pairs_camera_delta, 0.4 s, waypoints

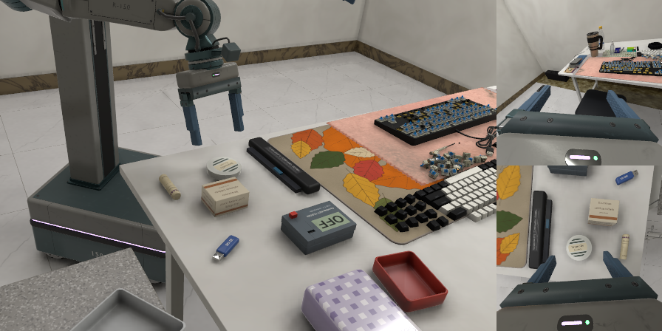R -57 -64 881, 15 95 28, -74 30 -60, 92. L 340 -534 1427, 81 55 -19, -55 63 -55, 110. Camera 1241, 8 -85 -52

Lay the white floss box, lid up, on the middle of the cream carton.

R: position x=+9 y=+61 z=+20 rotation rx=+0.1 ry=-0.3 rz=+0.0 | L: position x=+0 y=+0 z=+0 rotation rx=-0.1 ry=+0.0 rz=+0.0
